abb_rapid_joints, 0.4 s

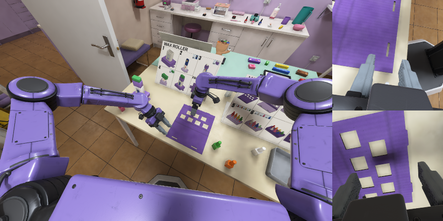R joints 109 19 49 79 -42 -73 -2, 569 -125 865, -1 -1 -100, 93 -37 -1, 94. L joints 104 40 50 107 -20 -46 -76, 404 39 860, -27 -65 -71, -93 37 0, 40. Torso joints 733. Base. Head 7 55. Camera 123 9 1438, 57 7 -82, 12 -99 0
T_ROB_R: MoveAbsJ [108.9,19.3,48.6,78.8,-41.9,-73.3,-2.1], vmax, fine, tool0;
T_ROB_R: g_MoveTo 94.0;
T_ROB_L: MoveAbsJ [103.9,39.8,50.2,107.4,-19.6,-45.9,-76.4], vmax, fine, tool0;
T_ROB_L: g_MoveTo 40.1;
Set_torso [732.7];
Set_base [0.0,0.0,0.0];
Set_head [6.8,54.7];

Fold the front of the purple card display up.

T_ROB_R: MoveAbsJ [107.7,18.4,48.5,77.8,-43.0,-71.7,-2.5], vmax, fine, tool0;
T_ROB_L: MoveAbsJ [103.4,39.5,50.2,107.2,-19.8,-45.3,-76.7], vmax, fine, tool0;
